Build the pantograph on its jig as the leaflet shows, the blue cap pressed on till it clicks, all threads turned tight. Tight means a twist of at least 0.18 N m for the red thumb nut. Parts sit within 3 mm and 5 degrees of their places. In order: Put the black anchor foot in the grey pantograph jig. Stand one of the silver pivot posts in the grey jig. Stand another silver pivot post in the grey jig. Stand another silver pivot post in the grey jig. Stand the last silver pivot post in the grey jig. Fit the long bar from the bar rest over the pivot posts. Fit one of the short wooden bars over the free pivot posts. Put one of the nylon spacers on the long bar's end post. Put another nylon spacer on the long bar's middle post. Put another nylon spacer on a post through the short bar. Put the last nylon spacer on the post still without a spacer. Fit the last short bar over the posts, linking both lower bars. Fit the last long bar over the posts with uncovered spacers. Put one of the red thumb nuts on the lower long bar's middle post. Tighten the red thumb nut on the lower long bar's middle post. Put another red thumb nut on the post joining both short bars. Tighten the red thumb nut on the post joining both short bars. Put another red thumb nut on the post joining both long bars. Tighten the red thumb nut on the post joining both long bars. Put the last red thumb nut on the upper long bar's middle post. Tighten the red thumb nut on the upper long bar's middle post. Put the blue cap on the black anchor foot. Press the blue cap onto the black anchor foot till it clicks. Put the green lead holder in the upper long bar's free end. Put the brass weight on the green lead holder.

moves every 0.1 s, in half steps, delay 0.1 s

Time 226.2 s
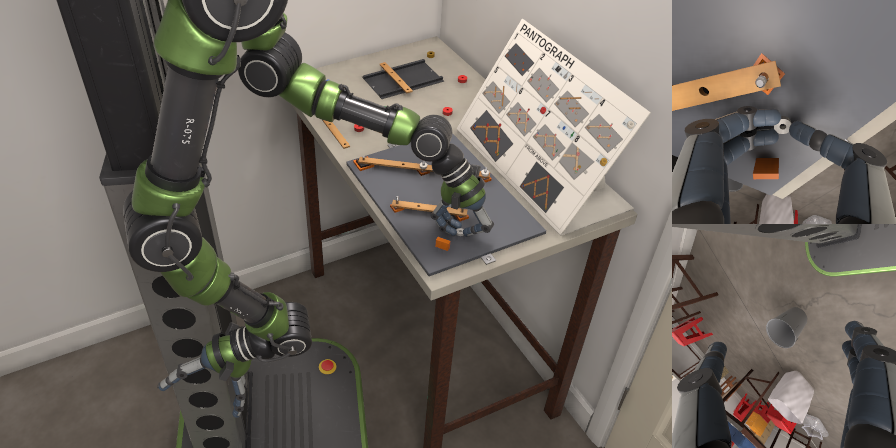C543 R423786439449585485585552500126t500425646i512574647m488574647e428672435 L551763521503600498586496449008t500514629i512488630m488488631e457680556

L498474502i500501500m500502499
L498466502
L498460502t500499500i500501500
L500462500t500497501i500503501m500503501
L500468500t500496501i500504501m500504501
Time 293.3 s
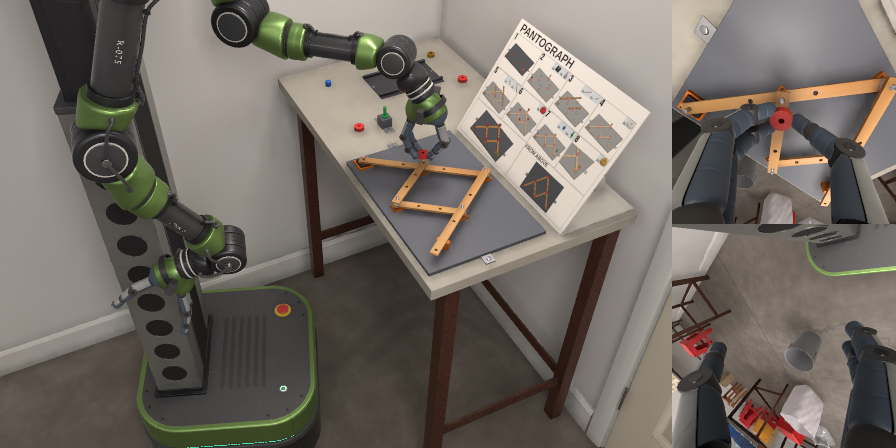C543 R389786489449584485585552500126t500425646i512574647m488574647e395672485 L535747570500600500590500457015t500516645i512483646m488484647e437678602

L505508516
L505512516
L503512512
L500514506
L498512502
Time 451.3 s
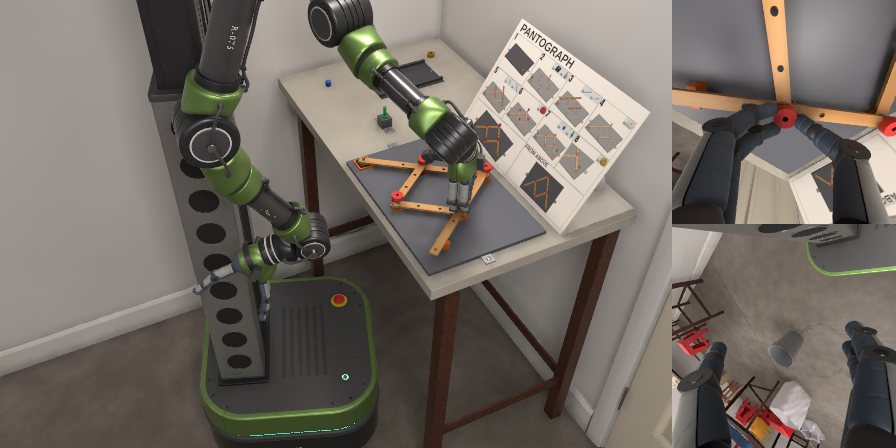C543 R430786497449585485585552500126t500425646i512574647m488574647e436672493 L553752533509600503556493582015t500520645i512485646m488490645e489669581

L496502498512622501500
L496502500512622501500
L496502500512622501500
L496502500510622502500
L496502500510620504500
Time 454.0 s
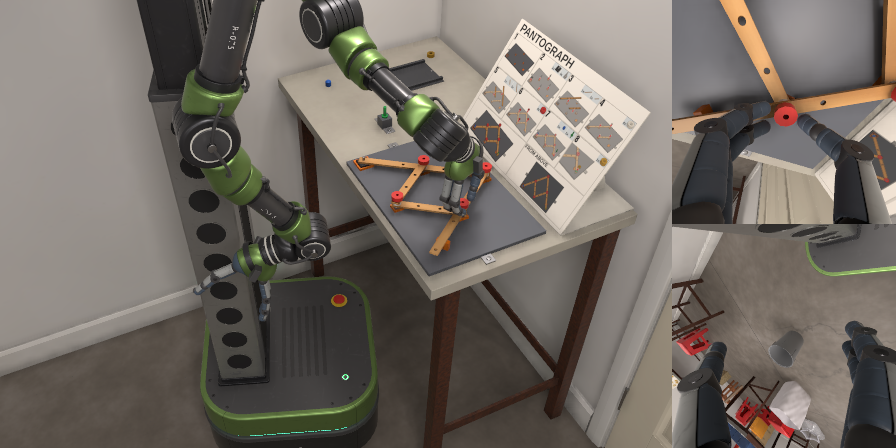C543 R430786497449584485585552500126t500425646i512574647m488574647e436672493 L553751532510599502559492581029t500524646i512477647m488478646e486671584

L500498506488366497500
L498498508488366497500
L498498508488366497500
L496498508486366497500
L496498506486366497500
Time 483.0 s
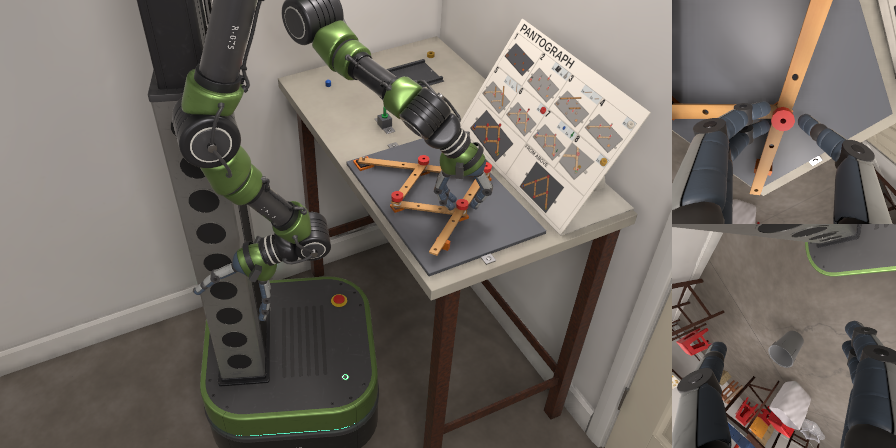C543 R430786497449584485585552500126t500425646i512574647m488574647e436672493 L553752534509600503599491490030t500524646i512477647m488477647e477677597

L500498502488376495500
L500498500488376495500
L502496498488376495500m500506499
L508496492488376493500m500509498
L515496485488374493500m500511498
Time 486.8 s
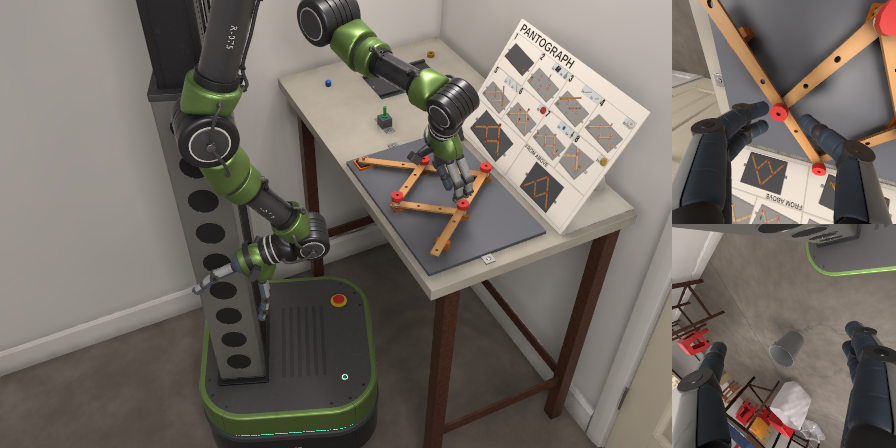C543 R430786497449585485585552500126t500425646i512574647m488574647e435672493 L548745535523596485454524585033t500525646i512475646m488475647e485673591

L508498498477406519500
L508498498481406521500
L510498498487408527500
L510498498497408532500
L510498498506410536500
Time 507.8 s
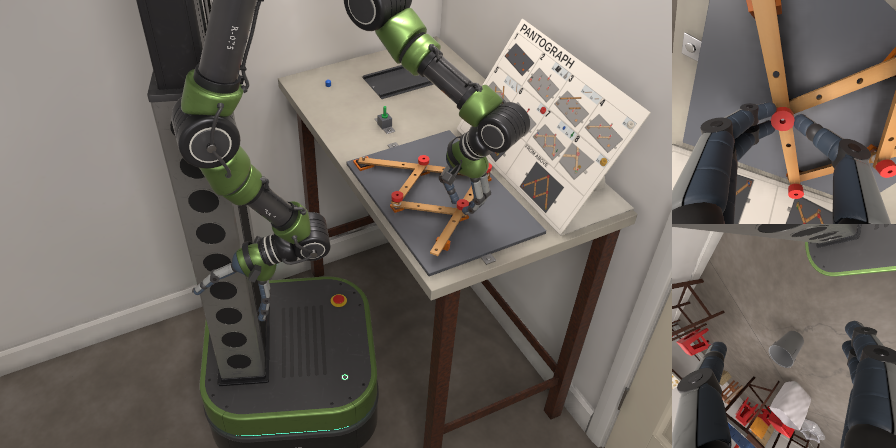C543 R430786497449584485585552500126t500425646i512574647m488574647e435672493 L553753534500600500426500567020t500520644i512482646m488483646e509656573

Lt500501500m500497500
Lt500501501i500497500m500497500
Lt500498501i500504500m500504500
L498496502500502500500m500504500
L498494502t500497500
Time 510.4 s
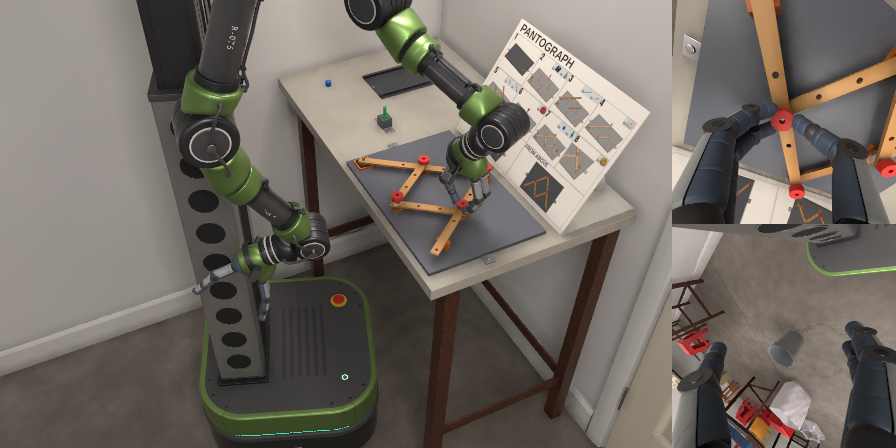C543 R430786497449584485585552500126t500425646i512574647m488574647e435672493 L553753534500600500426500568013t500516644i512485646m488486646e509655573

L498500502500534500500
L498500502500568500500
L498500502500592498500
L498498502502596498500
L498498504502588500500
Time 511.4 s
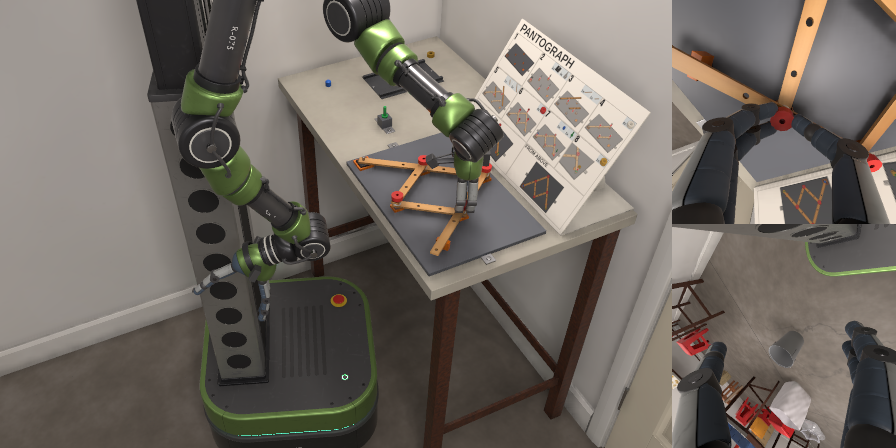C543 R430786497449584485585552500126t500425646i512574647m488574647e435672493 L553753534500600499515501599013t500516644i512485646m488486646e496665577

L498498502502544498500
hold
hold
hold
L500500502500532500500
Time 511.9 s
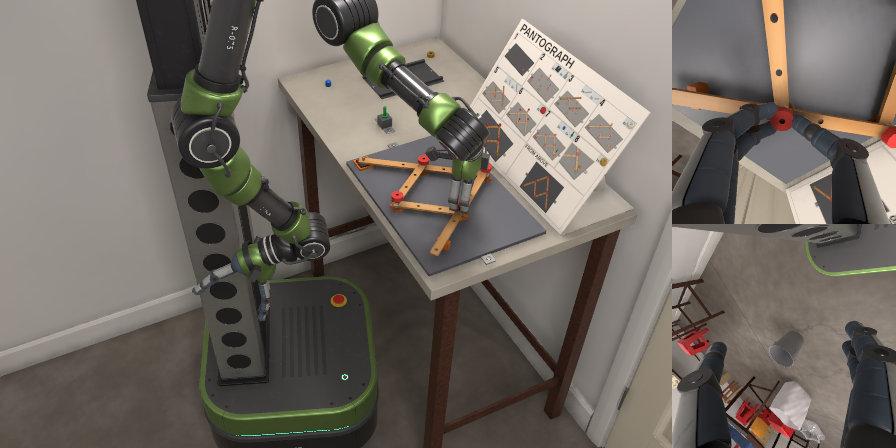C543 R430786497449584485585552500126t500425646i512574647m488574647e435672493 L553753534500600500539500592013t500516644i512485646m488486646e493667579

L500500502500564500500
L500500502500586500500
L500498502500590498500t500478490i500520491m500519491
L500498502500584498500
L500498502500574498500
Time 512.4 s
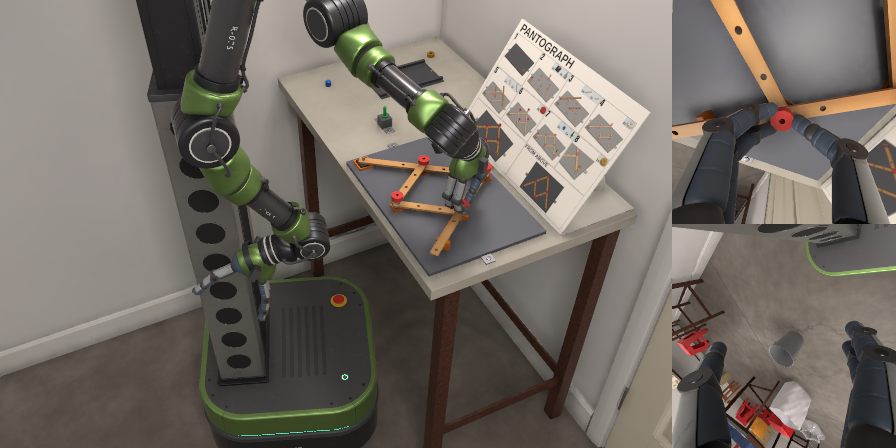C543 R430786497449585485585552500126t500425646i512574647m488574647e435672493 L553753534499600500575501567013t500516644i512485646m488486646e487671585

L500498502500568498500
L500498502500566498500
L500498500500566498500
L500498500498562498500
L500498502498542498500
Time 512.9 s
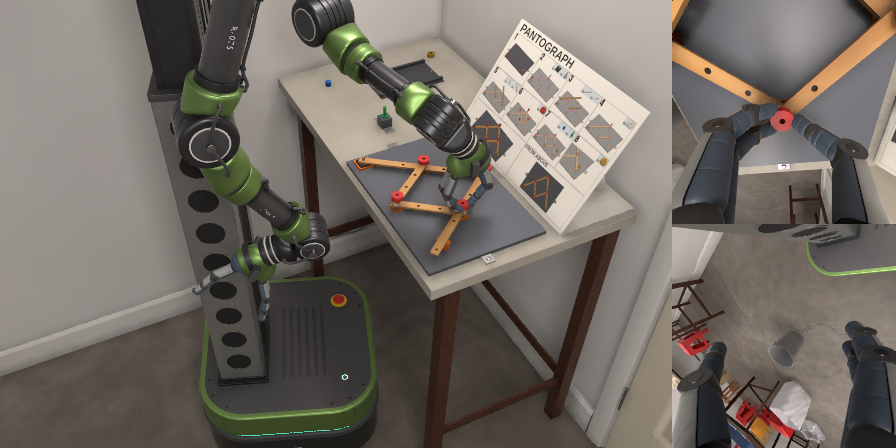C543 R430786497449585485585552500126t500425646i512574647m488574647e435672493 L554753534500600500599500513013t500516644i512485646m488486645e480676594

hold
L502498502500506500500
hold
hold
L500498502500514500500
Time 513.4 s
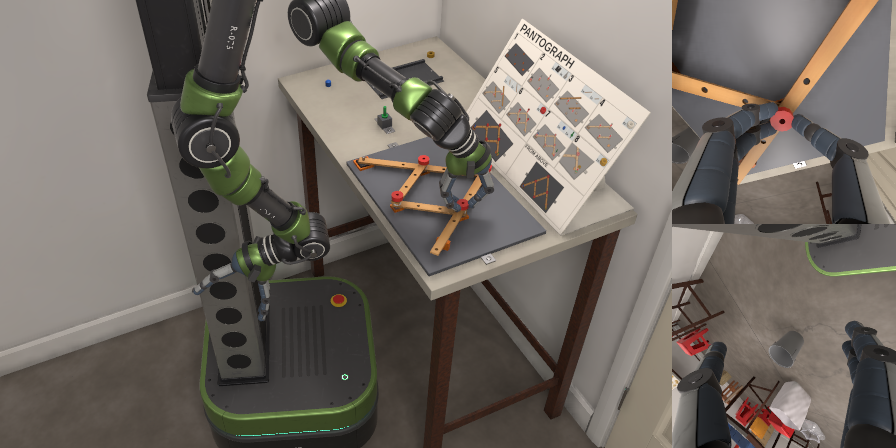C543 R430786497449585485585552500126t500425646i512574647m488574647e435672493 L554753534500600500600500499013t500516644i512485646m488486645e479676596

L500498502500530500500
L500500502500542500500
L500500500498542498500
L500498502498528498500
hold
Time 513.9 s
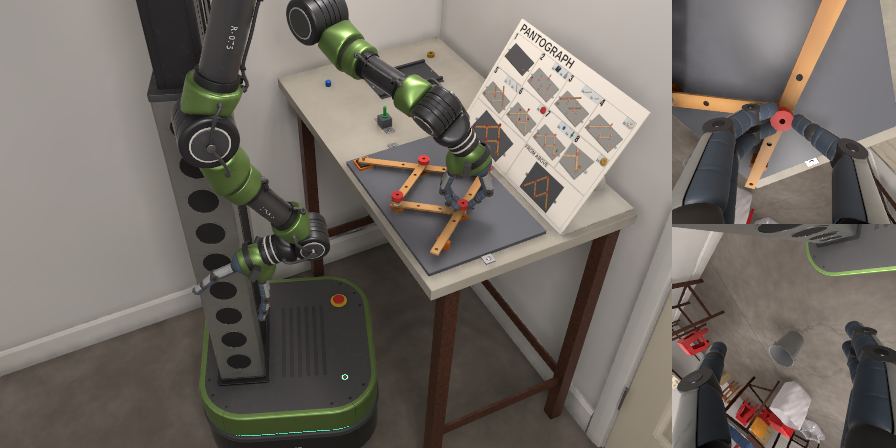C543 R430786497449585485585552500126t500425646i512574647m488574647e435672493 L553753533501600500597499475013t500516644i512485646m488486645e478677599

L502498502500504500500
hold
hold
L500500502500514500500
L500500500500530500500
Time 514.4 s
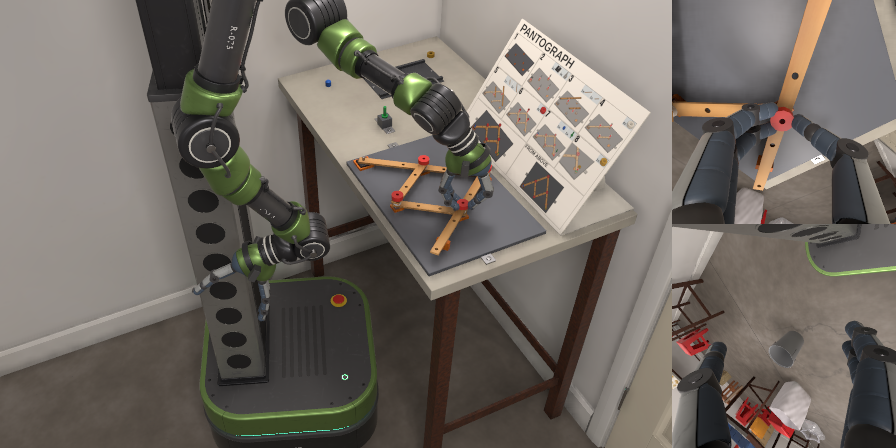C543 R430786497449585485585552500126t500425646i512574647m488574647e435672493 L554753533501600500596499471013t500516644i512485646m488486645e478677599

L500500500500542500500
L500500502498542500500
L500500502498528500500
L500500502498514500500
hold
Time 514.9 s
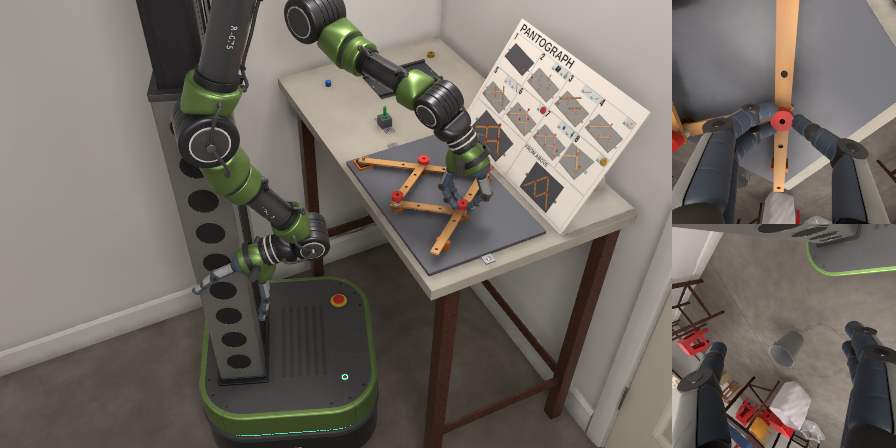C543 R430786497449585485585552500126t500425646i512574647m488574647e435672493 L553753533501600500585499448013t500516644i512485646m488486645e477677601

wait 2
Lt500483493i500515494m500514494
Lt500494498i500505498m500505498
Lt500501500i500499500m500499500
Lt500502500i500498500m500498500
Lt500503500i500497500m500497500
Lt500503500i500497500
Lm500498500
Lt500501500m500498500
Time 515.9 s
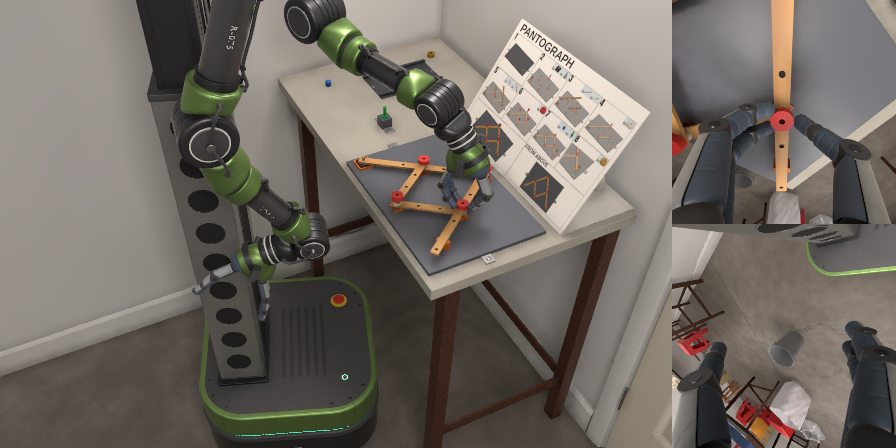C543 R430786497449585485585552500126t500425646i512574647m488574647e435672493 L554753533501600500584499446021t500520644i512481646m488482646e477677601

L500498500500498500500t500499500
L500496500500484500500t500499500
L500494500500466500500
L498496502500440500500
L498498502500420500500m500501500
L498498502500408500500t500501500i500498500m500499500
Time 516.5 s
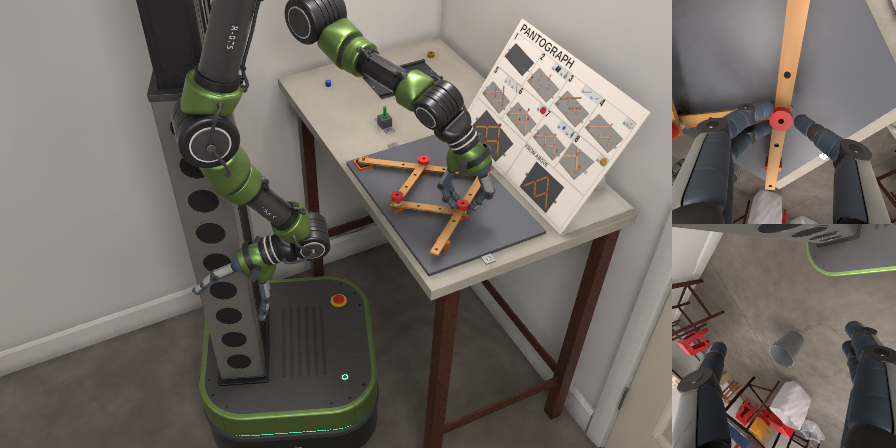C543 R430786497449584485585552500126t500425646i512574647m488574647e435672493 L554752533500600500595500468022t500520644i512480646m488480646e478677599

L500498502500406500500t500499502i500503501m500502501
L500498502500404500500t500498501i500504500m500503501
L500498502500410500500i500504500
L500498502500436500500t500495500i500505500m500505500
Li500501500m500499500
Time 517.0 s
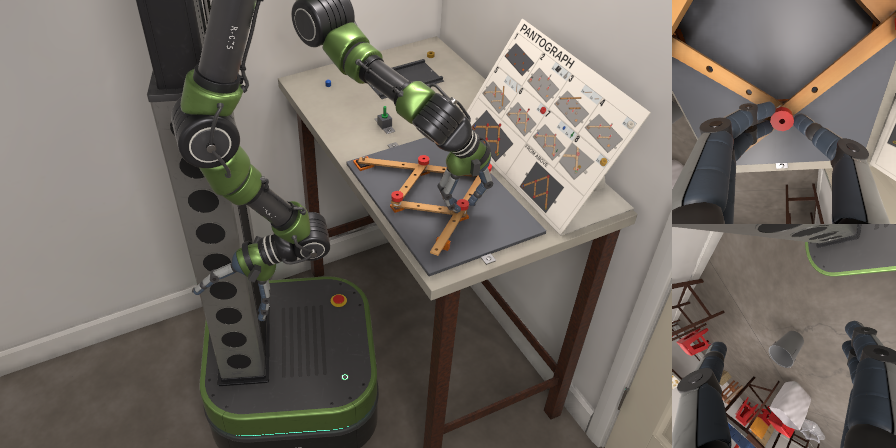C543 R430786497449584485585552500126t500425646i512574647m488574647e435672493 L554752534500600500593500538019t500519645i512483647m488482647e483674590

L500500500t500498500
L498504500500502500500t500492496i500508497m500509497
L498504500500516500500t500482491i500516493m500518493
L498502500500530500500t500475486i500522490m500524490
L500500500500540500500t500476487
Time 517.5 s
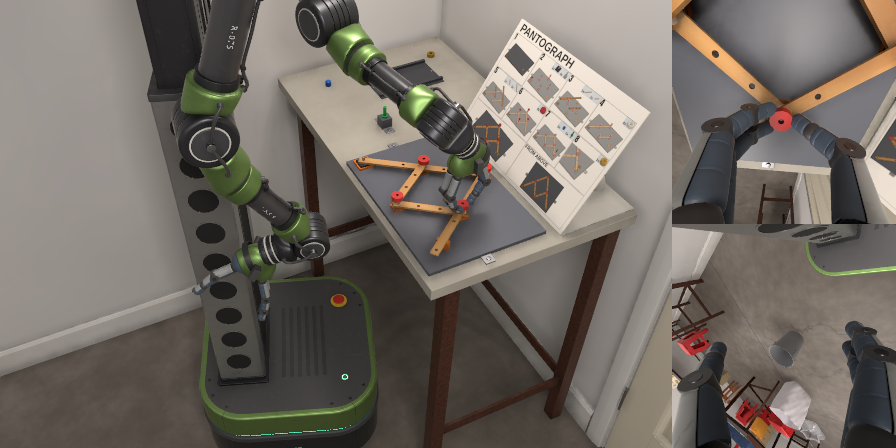C543 R430786497449584485585552500126t500425646i512574647m488574647e435672493 L554753534500600500591500540014t500515644i512484646m488484646e483674590

L500500500500542498500t500482492i500516494m500516494
L498498500500530498500t500484493i500514495m500514495
Lt500482492i500517494m500516494
Lt500479490i500519493m500518493
Lt500477488i500521491m500520492
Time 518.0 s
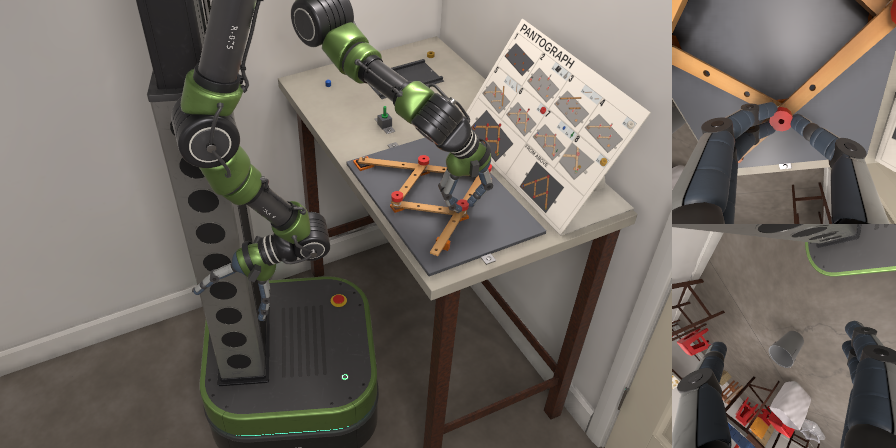C543 R430786497449584485585552500126t500425646i512574647m488574647e435672493 L554753534501600500598499519013t500515644i512484646m488484646e481675593

hold
L500500502498504500500
L500500502498516500500
L500500500500530500500
L498500500500540500500
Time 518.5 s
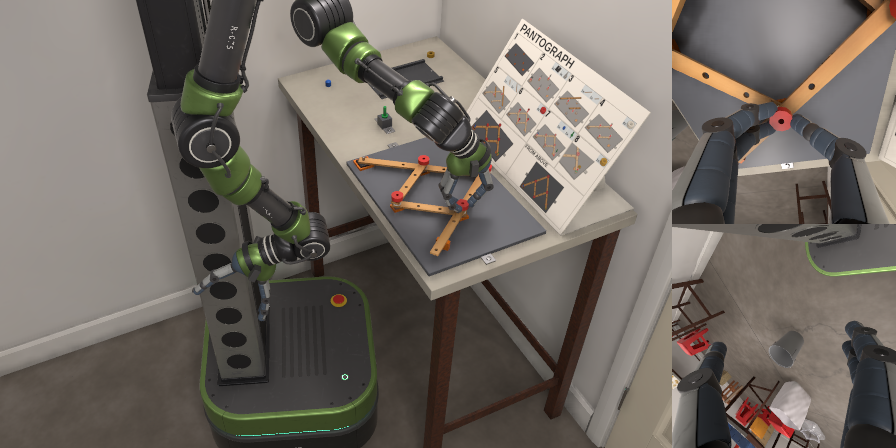C543 R430786497449585485585552500126t500425646i512574647m488574647e435672493 L554753534500600499599500515013t500515644i512484646m488485646e481675594

L498500500500540498500
L498500502500528498500
hold
hold
L498500502500504500500
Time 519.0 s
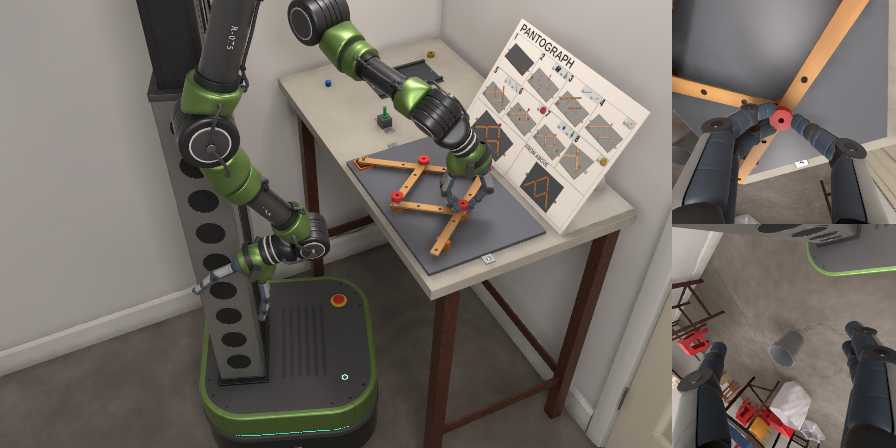C543 R430786497449585485585552500126t500425646i512574647m488574647e435672493 L554753533501600500600499495013t500515644i512483646m488486646e479676596

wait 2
L498500502500528500500
L498500502500550500500
L498500504500546500500i500523490m500517493
L500500506500526498500i500525489m500514493
Lm500512495
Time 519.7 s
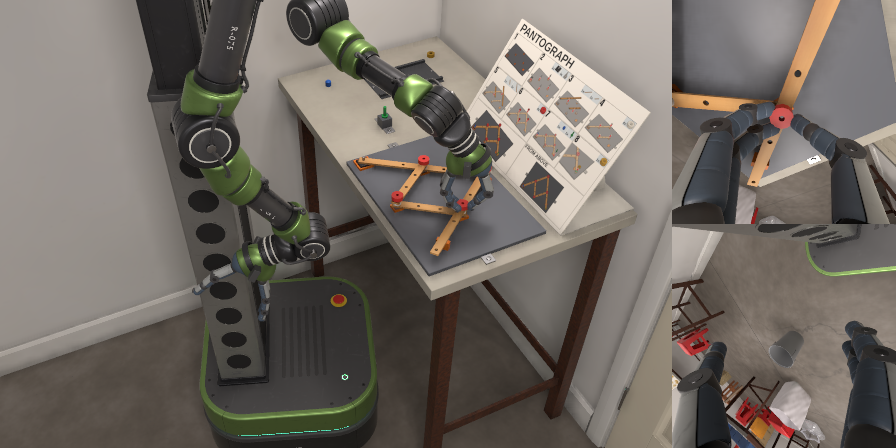C543 R430786497449585485585552500126t500425646i512574647m488574647e435672493 L553753533500600500596500473012t500515644i512482646m488490645e478677598

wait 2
Lt500488495i500514495m500506497
Lt500501500i500501500m500500499
Lt500502500i500499500m500499500
Lt500503500i500498500m500498500
Lt500503500i500497500m500497500
Lt500507500i500494499m500489500
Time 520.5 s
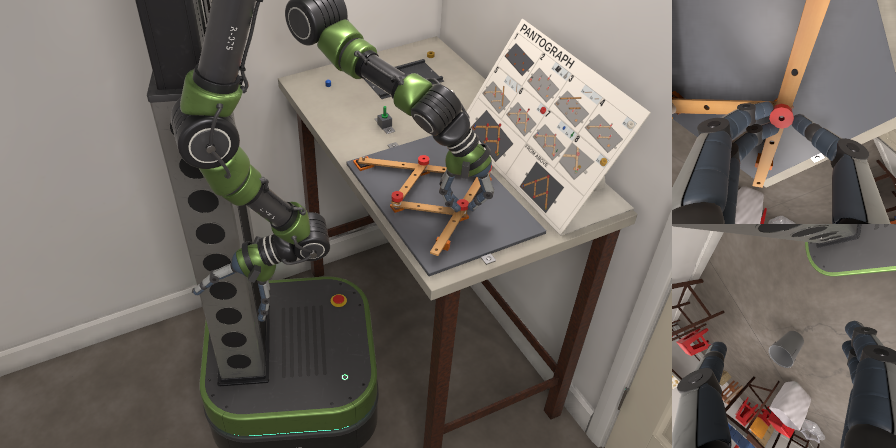C543 R430786497449585485585552500126t500425646i512574647m488574647e435672493 L553753533501600499596499471016t500517644i512480647m488488646e478677599

Lt500507501i500494500m500486501
Li500497500m500484501
Lt500503501m500491501
Lt500502501m500498501
L498494500i500501500m500502501
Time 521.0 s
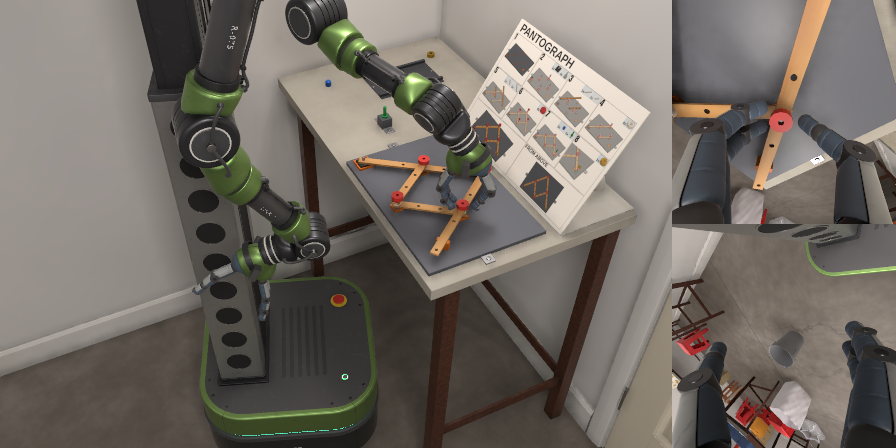C543 R430786498449584485585552500126t500425646i512574647m488574647e435672493 L554753534501600500596499471034t500525645i512474647m488472646e478677599

L498490500m500503500
L498484500
L498478502
L497470520500490500500t500498499i500502499m500502499
L496462550500474500500t500490497i500508498m500508498
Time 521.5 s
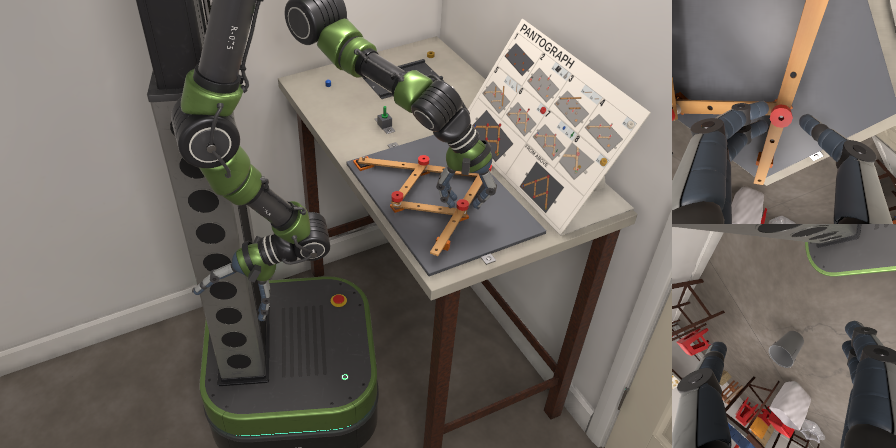C543 R430786497449584485585552500126t500425646i512574647m488574647e435672493 L554750533501600499596499471034t500526646i512475647m488475647e477677600

L494464588500452500500t500497500i500502500m500502500
L492478625500432502500t500490497i500508498m500508498
L489492647500418502500t500502502i500500501m500500501
L489498659500412500500t500495499i500504499m500504499
L489500659502410500500t500504502i500498501m500498501
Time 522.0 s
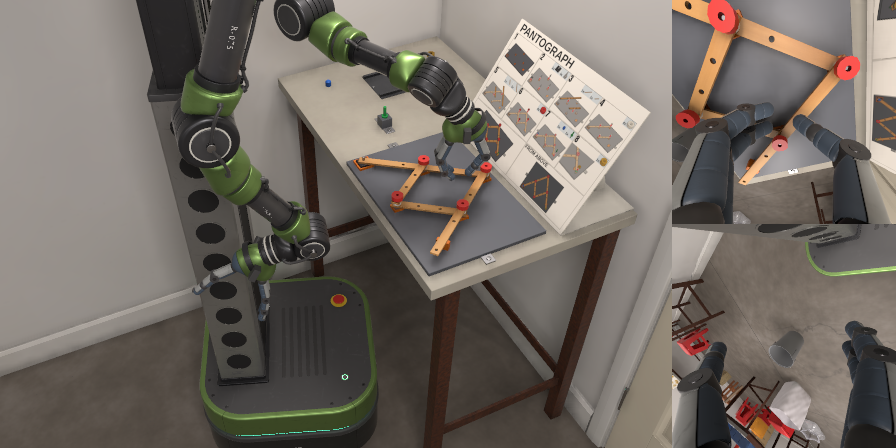C543 R430786497449584485585552500126t500425646i512574647m488574647e435672493 L552745557500600499599500515020t500519644i512481645m488481645e468679610

L489500659502410500500t500503501i500498501m500498501
L485502657502410500500
L477502657502408500500
L467502656502406502500
L457500652502404502500
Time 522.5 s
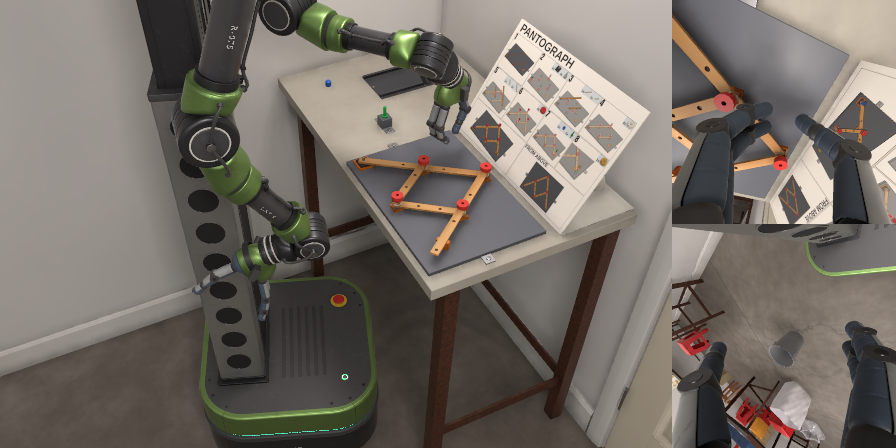C543 R430786497449584485585552500126t500425646i512574647m488574647e435672493 L550745589501600499571500571025t500522645i512479646m488479647e461679615

L445500649502402500500
L433502643502402500500
L420502638502402502500
L410502630500402502500
L400500623500402502500
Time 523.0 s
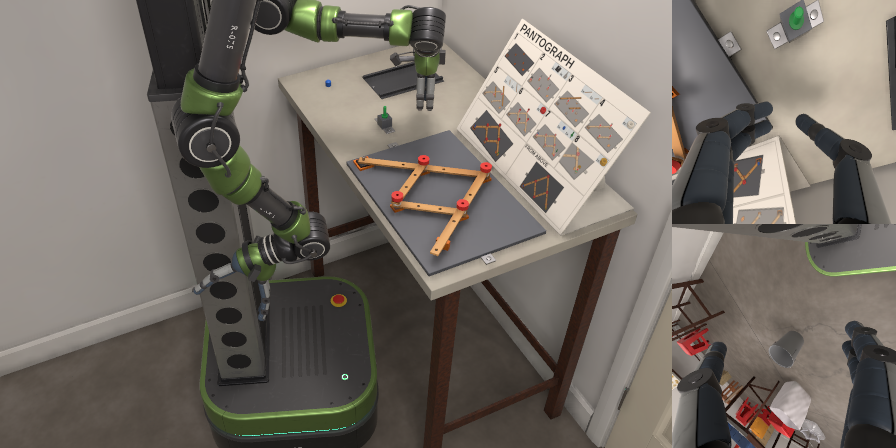C543 R430786498449585485585552500126t500425646i512574647m488574647e435672493 L536745624501600499496501600025t500522645i512479647m488479647e450679615

L391502613502404502500
L383502606502406502500
L377502600502408502500
L372502596500410502500
L372502594500412502500
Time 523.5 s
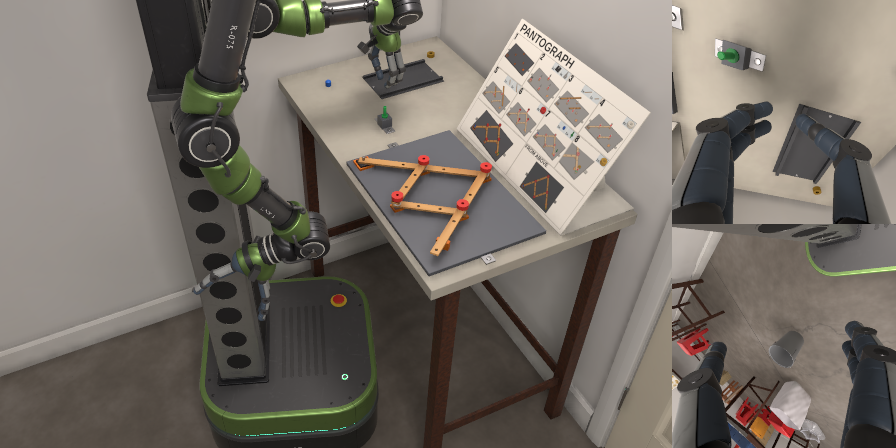C543 R430786498449585485585552500126t500425646i512574647m488574647e435672493 L511745649501600499430502572025t500522645i512479647m488479647e442677606

L372502592500412502500
L372502592502410504500
L386512581502420504500
L409530564500438504500
L442536543500460502500
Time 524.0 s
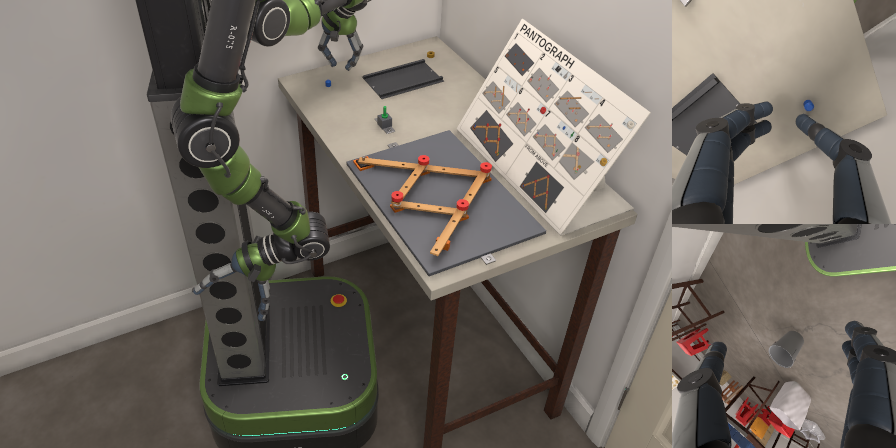C543 R430786497449585485585552500126t500425646i512574647m488574647e435672493 L486745667501600499402501519025t500522645i512479647m488479647e449677598

L471526521
hold
hold
L500500500
hold
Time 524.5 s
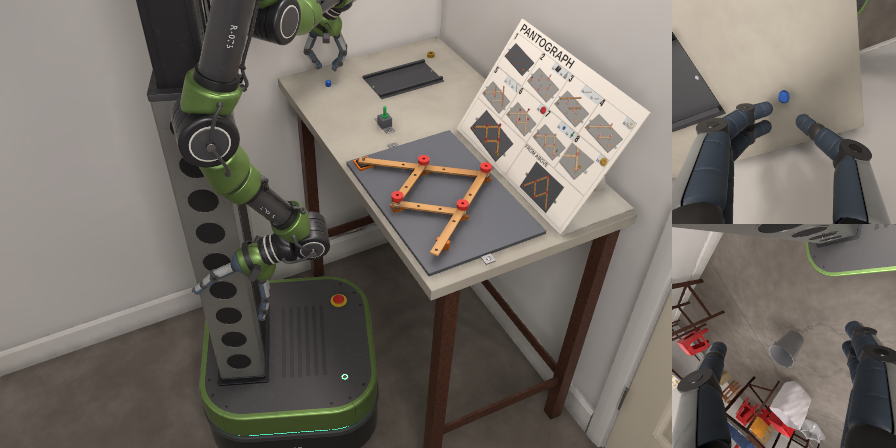C543 R430786498449585485585552500126t500425646i512574647m488574647e435672493 L479750673500600499400500502025t500522645i512479647m488479647e454678600

hold
hold
L502500500
hold
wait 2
L500520492500498500500
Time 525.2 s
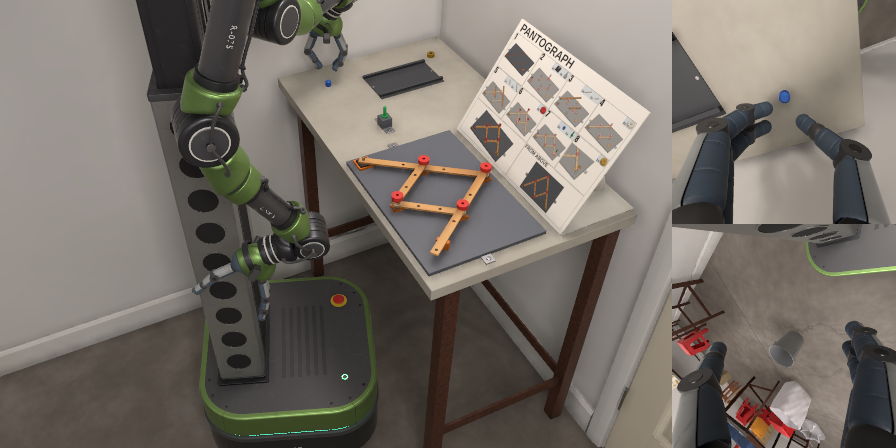C543 R430786498449585485585552500126t500425646i512574647m488574647e435672493 L479750673500600499400500502025t500522645i512479647m488479647e454678600

L497538486
L497548484
L497544486
L500534492502500500500
L500526496
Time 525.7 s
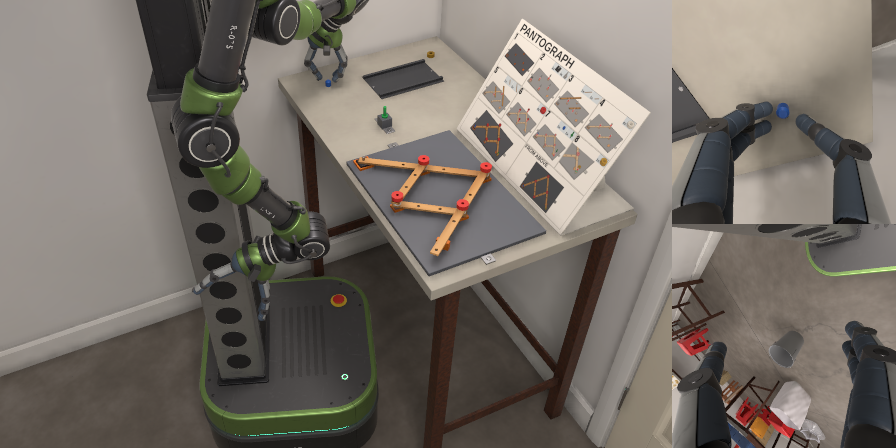C543 R430786498449585485585552500126t500425646i512574647m488574647e435672493 L478758670500600499400500501025t500522645i512479647m488479647e453678600

L500518498
L500512498
hold
hold
Lt500496500i500504500m500504500
Lt500495500i500505500m500505500
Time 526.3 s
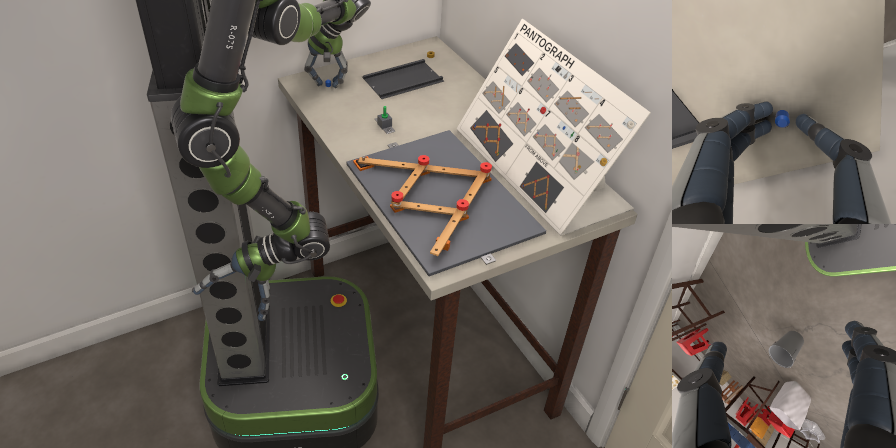C543 R430786497449585485585552500126t500425646i512574647m488574647e435672493 L478761670500600500400500501025t500522645i512479647m488479647e453678600

Lm500505500
Lt500495500i500505500m500505500
Lt500495500i500505500m500505500
Lt500495500i500505500m500505500
Lt500495500i500505500m500505500
